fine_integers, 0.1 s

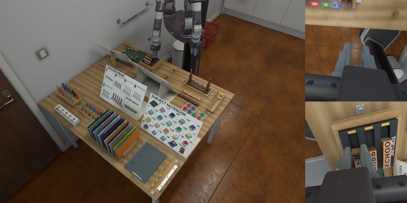R 361 136 106, 12 7 -99, 88 46 13, 19. L 137 431 269, -1 0 -100, 35 -94 -1, 23. Base. Camera 1013 1646 1420, -24 -59 -77, -91 41 -3
36084,13555,10552,15932,26243,1816,1912,13746,43103,26901,-30889,-5508,187,2315,0,0,0

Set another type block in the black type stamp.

36037,13749,9977,15939,26239,1818,1311,13738,43118,26897,-30889,-5509,190,2315,4,-3,1
